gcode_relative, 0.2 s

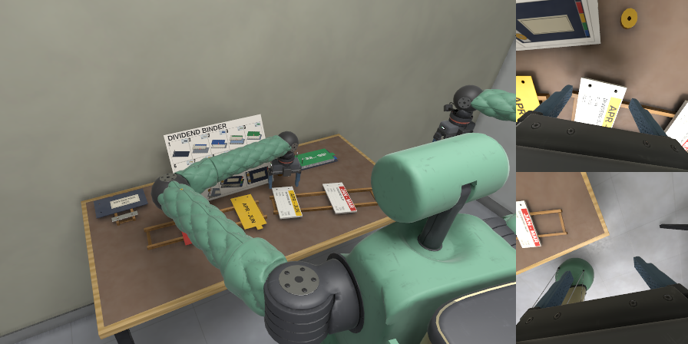R 550 -527 288, 0 0 -100, 0 -100 0, 110. L 785 -1 53, 0 0 -100, -13 -99 0, 102. Base. Camera -267 434 996, 75 -23 -61, -28 -96 2

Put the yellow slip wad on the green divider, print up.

T2 G91 G1 X-0.2 Y0.2 Z-13.7
